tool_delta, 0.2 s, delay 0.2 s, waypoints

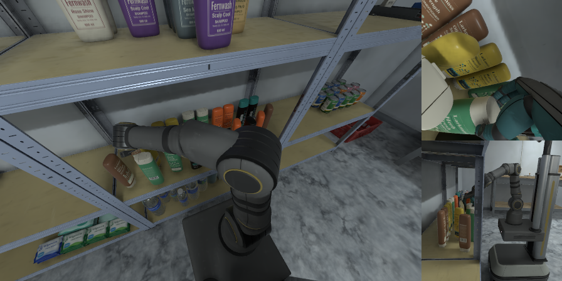R -171 442 366, 36 93 8, -11 -4 99, 30, tips 11 17 104, 17 59 105, 3 60 105. Base. Camera 640, 0 75 66, 100 0 0

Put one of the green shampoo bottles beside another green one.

R496501491500500500486t505531489i499478493m500487496 B500500500
